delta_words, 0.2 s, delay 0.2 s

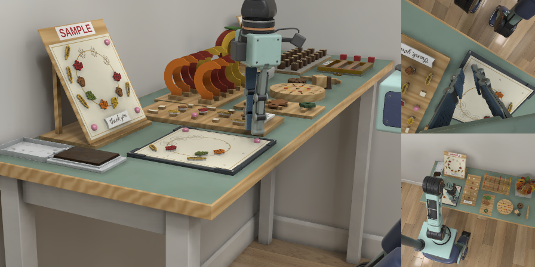R 115 356 1296, 0 100 0, 32 0 -95, 21. Base. Camera 401, 0 28 96, 100 -2 0

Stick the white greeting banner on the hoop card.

R right 4 up 17 away 12 ccw 4 open 12 B500500500
